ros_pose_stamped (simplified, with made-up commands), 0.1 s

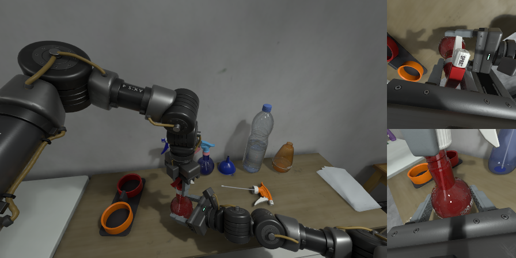R 462 85 70, 39 85 -36, 91 -42 1, 76. L 465 81 171, -10 5 -99, -65 -76 3, 32. Camera 130 8 630, 83 8 -56, 10 -100 0
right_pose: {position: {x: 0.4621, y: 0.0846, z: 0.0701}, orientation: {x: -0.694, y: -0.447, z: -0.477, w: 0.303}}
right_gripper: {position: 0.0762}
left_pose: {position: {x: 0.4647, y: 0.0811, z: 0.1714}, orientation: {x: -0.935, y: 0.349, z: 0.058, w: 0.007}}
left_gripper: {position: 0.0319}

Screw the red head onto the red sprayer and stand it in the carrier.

right_pose: {position: {x: 0.4614, y: 0.0849, z: 0.0709}, orientation: {x: -0.693, y: -0.447, z: -0.477, w: 0.303}}
right_gripper: {position: 0.0710}
left_pose: {position: {x: 0.4613, y: 0.0829, z: 0.1689}, orientation: {x: -0.935, y: 0.349, z: 0.062, w: 0.008}}
left_gripper: {position: 0.0002}
